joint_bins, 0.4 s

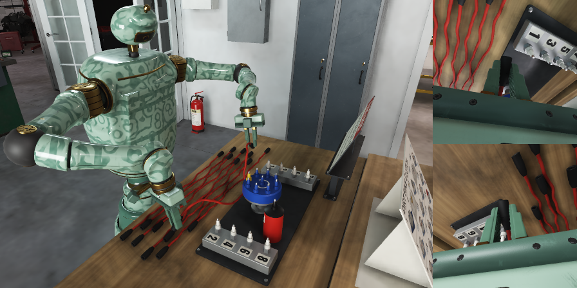R joints 101 67 -108 114 103 -79 0, 458 -323 122, 17 6 -98, -93 34 -14, 16. L joints 85 48 -84 114 104 -97 17, 470 178 149, 18 -11 -98, 97 19 16, 16. Torso joints 338. Base. Camera 897 -833 709, -45 77 -46, 87 50 -2

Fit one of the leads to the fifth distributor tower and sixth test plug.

119 161 143 134 139 179 98 0 117 138 152 140 120 172 130 1 128 128 128 128
